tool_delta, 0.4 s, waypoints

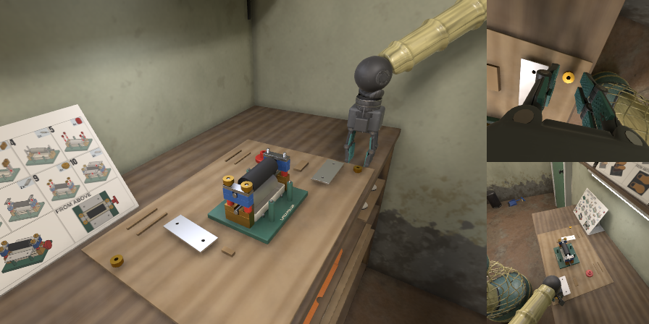R 313 403 729, -1 100 0, 83 0 -56, 40. Base. Camera 464, -3 48 87, 100 5 0

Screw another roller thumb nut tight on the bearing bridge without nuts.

R499502528499500501500 B500500500
